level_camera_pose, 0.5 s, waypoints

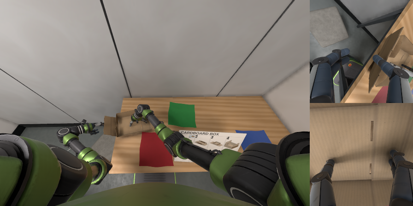R -151 891 381, 1 100 0, 96 -1 27, 126, tips 0 -75 145, 12 74 147, -12 74 147. L -458 834 312, 27 90 33, 76 -41 50, 55, tips 0 36 145, 12 -35 146, -12 -36 147. Base. Camera 907, 0 83 56, 100 0 0
R462723345501600500596499527126t500500500i500500500m500500500 L385708328527590533576459550055t500500500i500500500m500500500 B500500500

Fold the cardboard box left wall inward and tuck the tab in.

R463726344501600499596499527117t500506503i500494503m500493503 L391707330528591531577459549055m500501500
